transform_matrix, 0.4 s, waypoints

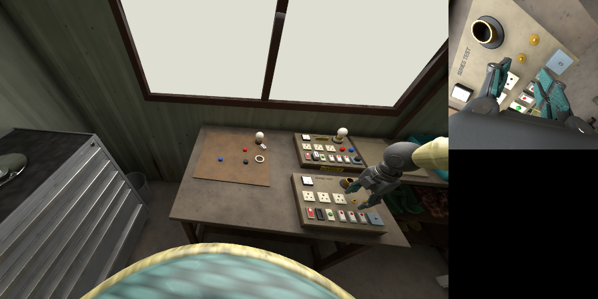R 540 -444 106, 0 -1 -100, -93 -38 0, 55. Base. Camera 131 13 691, 70 12 -71, 17 -99 0
matrix: 0.380 -0.925 0.000 0.540 -0.925 -0.380 -0.009 -0.444 0.008 0.003 -1.000 0.106; gripper: 0.055
base: 0.000 0.000 0.000

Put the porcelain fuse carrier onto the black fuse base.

matrix: 0.760 -0.650 0.006 0.619 -0.650 -0.760 0.000 -0.352 0.005 -0.004 -1.000 0.098; gripper: 0.033
base: 0.000 0.000 -0.001
